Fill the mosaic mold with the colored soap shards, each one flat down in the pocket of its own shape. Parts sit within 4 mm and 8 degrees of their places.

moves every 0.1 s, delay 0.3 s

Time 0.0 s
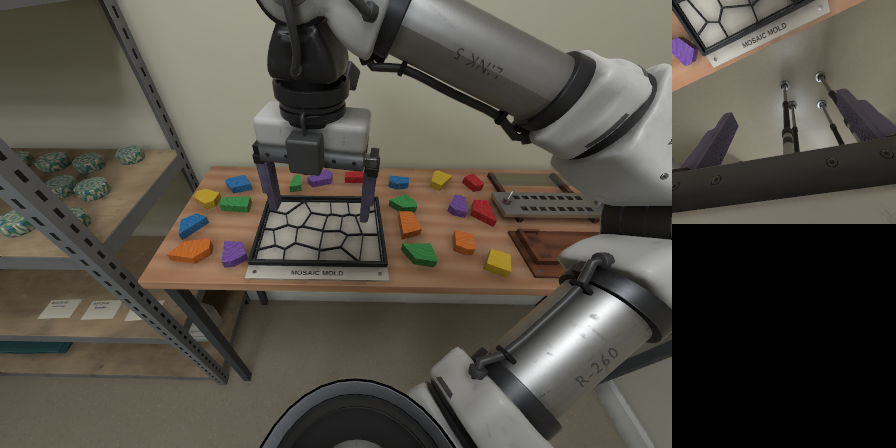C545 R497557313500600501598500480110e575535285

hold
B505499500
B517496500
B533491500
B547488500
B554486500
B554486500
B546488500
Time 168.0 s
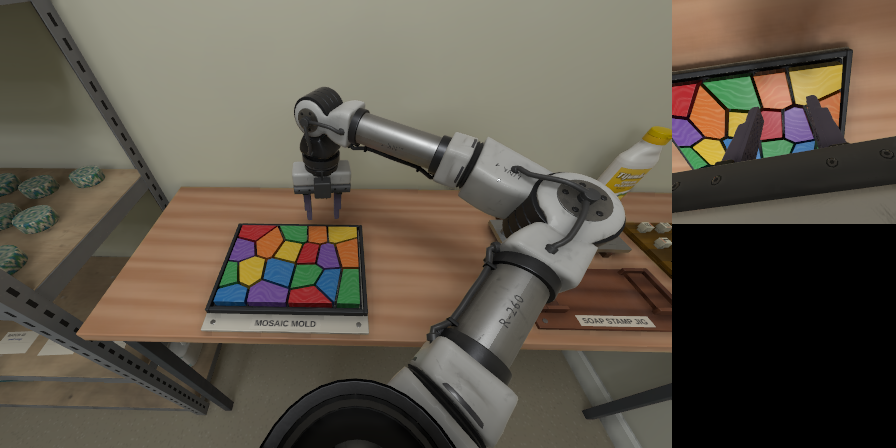C545 R497598357499600500600501506053e569553304

R550490499
R548496499
R538501499499500499500e512502481
R525505500e507497486
R512505500e503494491
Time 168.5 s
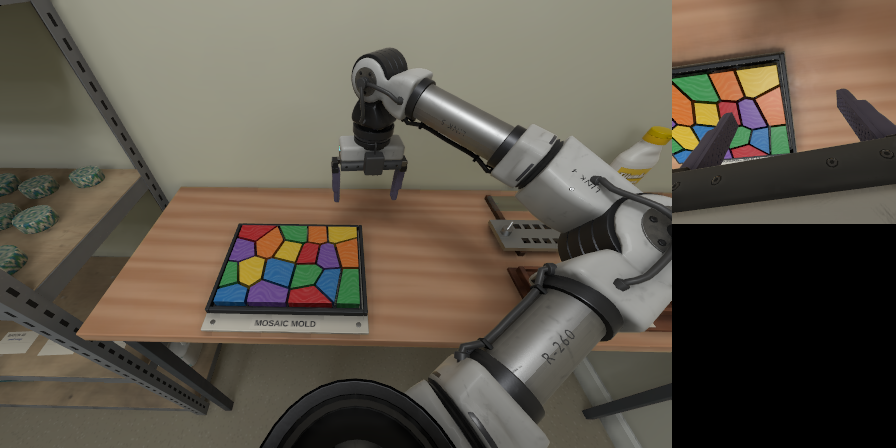C545 R521587356499600500600501506110e579551290

hold
hold
hold
hold
hold
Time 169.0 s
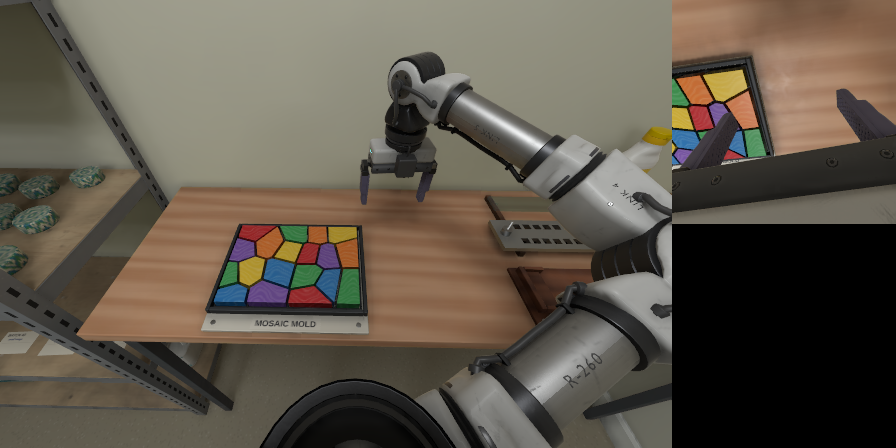C545 R533588355499600499600501506110e583551284

hold
hold
hold
hold
hold
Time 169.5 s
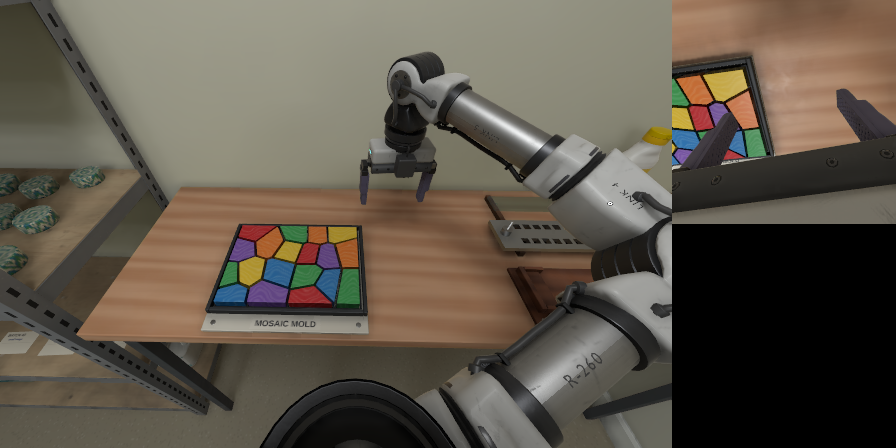C545 R532588355500600499600501506110e582551284

hold
hold
hold
hold
hold
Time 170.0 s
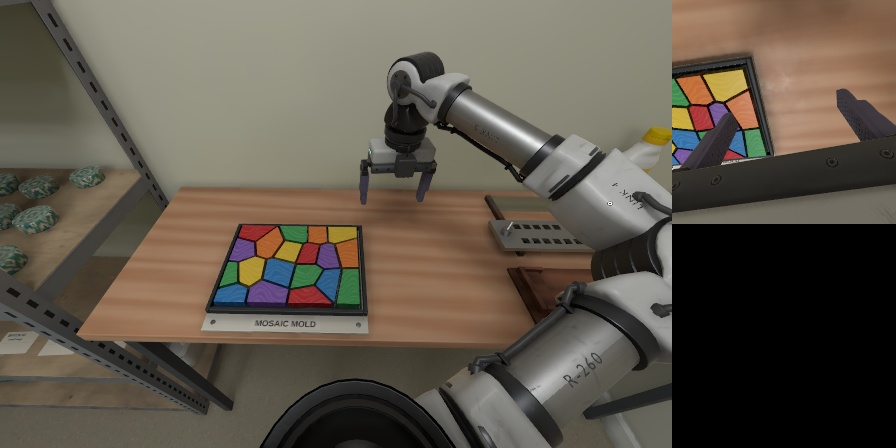C545 R532588355500600499600501506110e582551284

done
